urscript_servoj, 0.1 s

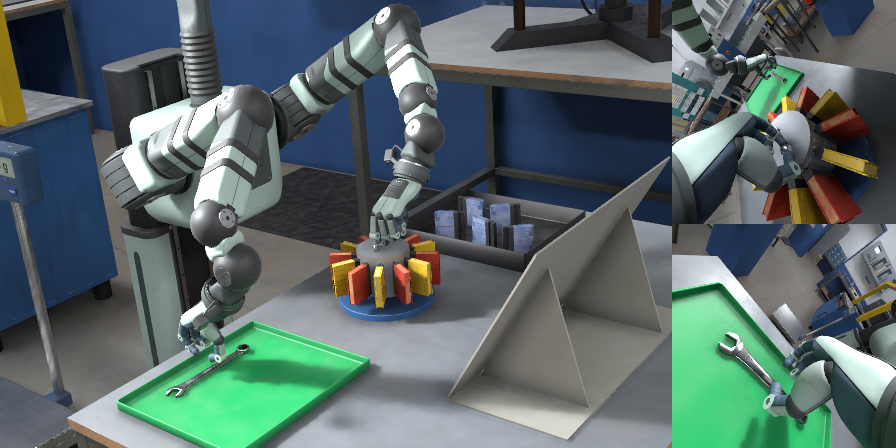R joints 120 -9 -53 100 -59 -60 -173, 355 -366 30, 1 1 -100, -100 4 -1, 15, tips 14 20 91, 14 59 91, 6 37 62, -8 34 55. L joints 131 19 43 100 8 -37 -84, 460 6 101, 0 0 -100, 10 99 0, 2, tips 15 -29 90, 15 -51 91, 6 -37 53, -9 -35 47. Torso joints 597. Base. Camera 1416 -1276 784, -60 71 -37, 79 61 -9
servoj([2.0997, -0.1650, -0.9226, 1.7527, -1.0249, -1.0457, -3.0245]) # right
rq_move(207) # right
set_thumb([0.014, 0.020, 0.091]) # right
set_index([0.014, 0.059, 0.091]) # right
set_middle([0.006, 0.037, 0.062]) # right
set_ring([-0.008, 0.034, 0.055]) # right
servoj([2.2833, 0.3325, 0.7508, 1.7412, 0.1392, -0.6478, -1.4628]) # left
rq_move(247) # left
set_thumb([0.015, -0.029, 0.090]) # left
set_index([0.015, -0.051, 0.091]) # left
set_middle([0.006, -0.037, 0.053]) # left
set_ring([-0.009, -0.035, 0.047]) # left
set_torso([0.597])
set_base([0.000, 0.000, 0.0000])

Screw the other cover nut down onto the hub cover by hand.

rq_move(208) # right
servoj([2.2200, 0.2010, 0.6904, 1.5068, 0.0228, -1.0366, -1.7714]) # left
rq_move(255) # left
set_thumb([0.016, -0.032, 0.088]) # left
set_index([0.016, -0.045, 0.089]) # left
set_middle([0.006, -0.038, 0.052]) # left
set_base([0.000, 0.000, 0.0004])
